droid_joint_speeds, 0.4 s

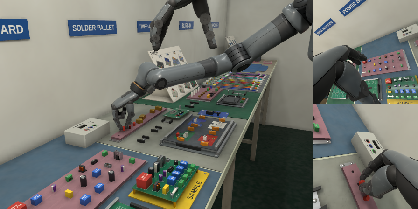R joints 41 27 -39 62 33 -49 23, 730 -198 37, 0 0 -100, 99 17 0, 0, tips 16 35 124, 24 56 125, 6 44 69, -13 40 61. L joints 54 64 -37 132 57 -95 68, 533 143 363, 0 0 -100, -100 0 0, 96, tips 17 13 122, 29 -106 123, 6 -107 125, -18 -107 121. Torso joints 708. Base. Camera 577 710 401, 3 -95 -30, -100 -3 -1

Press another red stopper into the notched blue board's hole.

[-0.39, 0.34, 0.14, 0.99, -0.29, -0.52, 0.56, 1.00, 0.000, 0.000, 0.000, 0.000, 0.000, 0.000, 0.000, 0.000, -0.004, 0.000, 0.000, -0.004, 0.00, 0.00, 0.00, 0.00, 0.00, 0.00, 0.00, 0.00, 0.000, 0.000, 0.000, 0.000, 0.000, 0.000, 0.000, 0.000, 0.000, 0.000, 0.000, 0.000, -0.002, 0.000, 0.000, 0.000]
